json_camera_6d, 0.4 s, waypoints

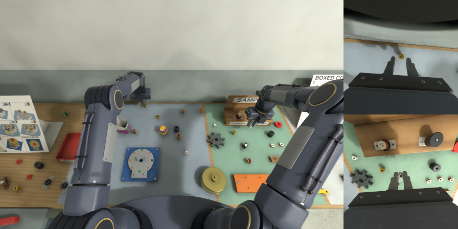R 411 53 850, 0 61 79, 100 0 0, 13. L -171 -72 987, 0 44 90, 100 0 0, 30. Base. Head 0 52. Camera 1591, 0 -61 -79
{"right": {"position": [0.411, 0.053, 0.850], "rotation": [0.001, -0.792, 0.611, 1.000, 0.001, -0.001], "gripper": 0.013}, "left": {"position": [-0.171, -0.072, 0.987], "rotation": [-0.003, -0.900, 0.436, 1.000, -0.001, 0.004], "gripper": 0.030}, "base": [0.000, 0.000, 0.000], "head": [0.001, 0.908]}

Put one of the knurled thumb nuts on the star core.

{"right": {"position": [0.410, 0.053, 0.850], "rotation": [0.001, -0.792, 0.610, 1.000, 0.000, -0.001], "gripper": 0.008}, "left": {"position": [-0.170, -0.061, 1.008], "rotation": [-0.002, -0.901, 0.434, 1.000, -0.001, 0.003], "gripper": 0.030}, "base": [0.000, 0.000, 0.000], "head": [0.000, 0.908]}
